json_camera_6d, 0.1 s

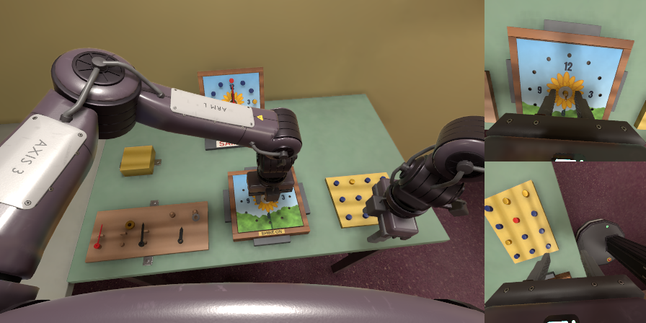R 303 147 554, 0 55 83, -13 82 -55, 60. L 68 105 671, 0 55 83, 99 -9 6, 36. Base. Head 0 56. Camera 659, 0 -56 -83
{"right": {"position": [0.303, 0.147, 0.554], "rotation": [0.991, 0.110, -0.072, -0.132, 0.825, -0.550], "gripper": 0.060}, "left": {"position": [0.068, 0.105, 0.671], "rotation": [-0.114, -0.827, 0.551, 0.994, -0.094, 0.064], "gripper": 0.036}, "base": [0.000, 0.000, 0.000], "head": [-0.002, 0.978]}

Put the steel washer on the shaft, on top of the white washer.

{"right": {"position": [0.303, 0.147, 0.554], "rotation": [0.991, 0.110, -0.072, -0.132, 0.825, -0.550], "gripper": 0.060}, "left": {"position": [0.067, 0.095, 0.656], "rotation": [-0.114, -0.827, 0.550, 0.993, -0.095, 0.064], "gripper": 0.036}, "base": [0.000, 0.000, 0.000], "head": [-0.001, 0.978]}
